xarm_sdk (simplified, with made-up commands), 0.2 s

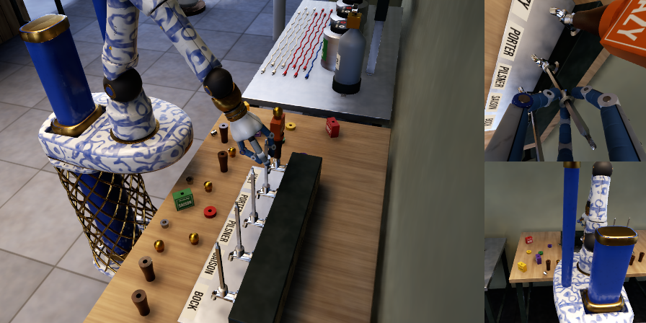R 521 -61 221, 49 1 -87, 87 0 49, 22, tips 0 -18 147, 17 10 147, -17 10 147. Base. Camera 763 -865 941, -27 70 -66, 94 33 -4
arm.set_servo_cartesian([520.9, -60.7, 221.4, 151.0, -0.2, 90.5])
arm.set_gripper_position(133)
arm.move_thumb(0.0, -17.6, 146.7)
arm.move_index(17.5, 10.0, 146.5)
arm.move_middle(-16.9, 9.7, 147.5)
base.move(0.0, 0.0, 0.0)

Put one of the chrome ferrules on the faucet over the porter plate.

arm.set_servo_cartesian([520.4, -63.6, 195.8, 145.7, 0.2, 90.0])
arm.set_gripper_position(119)
arm.move_thumb(0.0, -16.7, 146.5)
arm.move_index(16.3, 8.9, 146.4)
arm.move_middle(-16.1, 9.7, 146.9)
base.move(0.2, -0.2, 0.0)
